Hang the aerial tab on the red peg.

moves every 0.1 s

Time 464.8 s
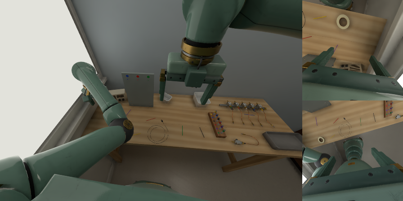C548 R523555303500600500599500487110e593511289 L430612343500600499401500512110e472585292

hold
R504500499 L502502502500503500500
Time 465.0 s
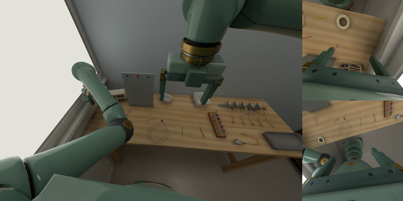C548 R523555303500600500599500487110e593511289 L430612344500600499401500513110e472585292

R510500498 L505507505500508500500
R519499497 L511512508500516500500
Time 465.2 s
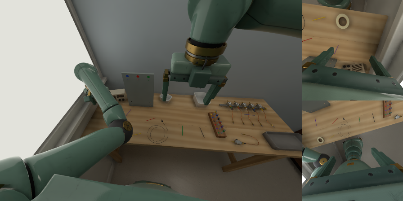C548 R526555302500600500599500487110e595511288 L432615345500600499402500521110e471586292

R527499496 L519517509500523500492
R535500495 L527519508500527500500
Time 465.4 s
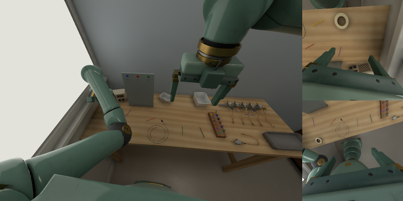C548 R533555301500600500599500487110e600511285 L436619347500600498408501539102e470589290

R539500495 L531519505501528500484e495517485
R539499495 L535518501501528500500e489521482
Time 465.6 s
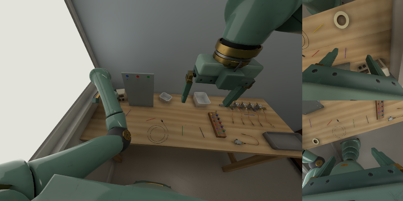C548 R541556300499600500599501487110e607512280 L443623348499600499418500557086e469592287

R535499495 L538516497500528500481e487520482
R528499496 L541515495500528499500e488517484
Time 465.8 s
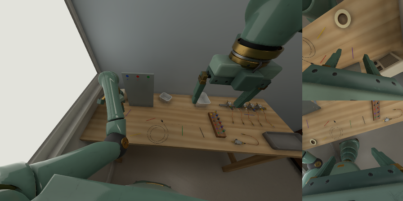C548 R547556300499600500599501487110e613513275 L449625348499600499428500569067e466596283

R520499497 L544514493500528499482e490515486
R512499498 L546513491500528499500e493512488
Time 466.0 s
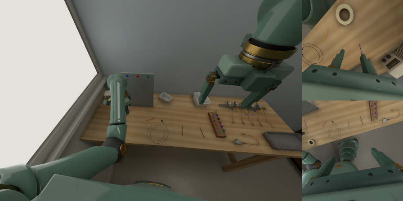C548 R552555299499600500599501487110e617513271 L461629346499600499449500586049e464599280

L547511490500528499486e496508490
L547509490500528499500e496505494
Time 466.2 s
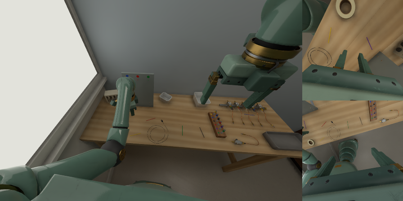C548 R553555299500600500599500487110e618513270 L471631344499600499468500595035e463601278

L547508490500528499496e499502496
L546507490500528499500e503500498
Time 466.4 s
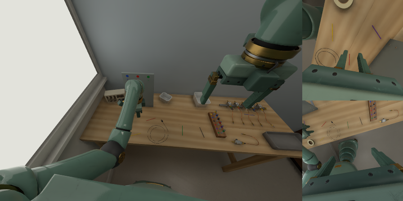C548 R553555299500600500599500487110e618513270 L481633342499600499488501599031e463602277

L546506491500528499500e504498501
L545504492500528499500e504496504
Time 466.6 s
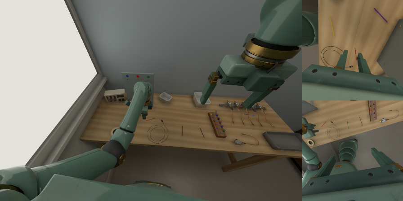C548 R553555299500600500599500487110e617513270 L491635340498600499509501600031e464601277

L542503493500528499500e505494506
L539503494500528499500e505493508
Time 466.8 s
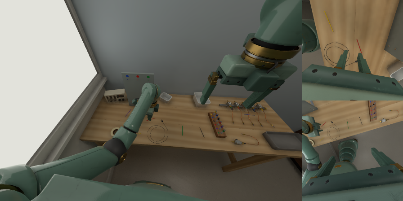C548 R553555299500600500599500487110e617513270 L500636339498600499530501595031e465600279

L535502496500528499500e507491508
L532502499500528499500e507490510
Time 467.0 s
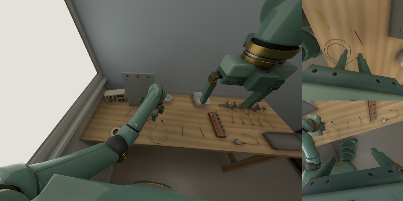C548 R553555299500600500599500487110e617513270 L507636338498600499550502587031e467598281

L529501501501528498500e509489509
L525502504501528498500e511488507
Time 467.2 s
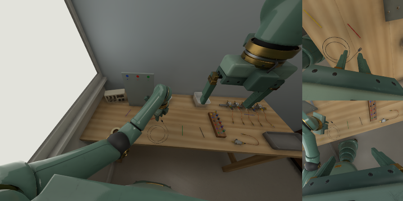C548 R553555299500600500599500487110e617513270 L513637338499600499566501575031e468596283

L521502506501528499500e512487507
L515502507500525499500e509489508
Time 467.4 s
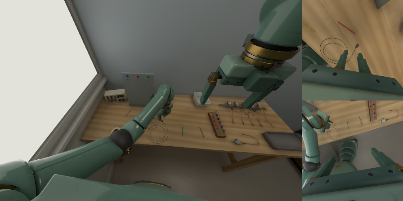C548 R553556299500600500599500487110e617513271 L517638340499600500580501560031e471593285

L509501507500519499500
L504501506501513499500
